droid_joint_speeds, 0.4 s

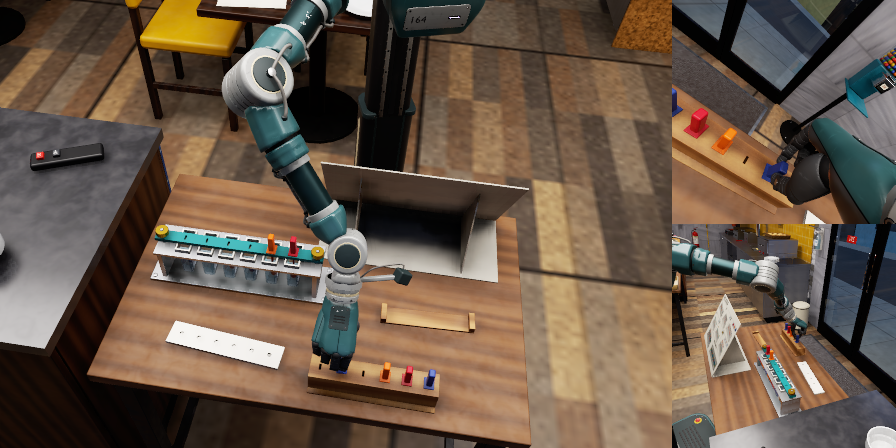R joints 79 39 -123 73 -139 38 -86, 646 -263 93, 0 0 -100, 95 -32 0, 4, tips 15 32 124, 17 58 126, 7 44 71, -10 40 63, -21 39 57. Torso joints 882. Base. Camera 1171 -408 1099, -64 14 -75, 18 98 4

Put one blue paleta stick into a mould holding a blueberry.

[0.38, 0.23, -0.04, 0.50, 0.15, 0.42, 0.12, 1.00, 0.000, 0.000, 0.000, 0.000, 0.000, 0.000, 0.000, 0.001, -0.009, 0.000, 0.000, -0.007, -0.001, 0.000, -0.004, -0.001, 0.000, 0.000, 0.000]
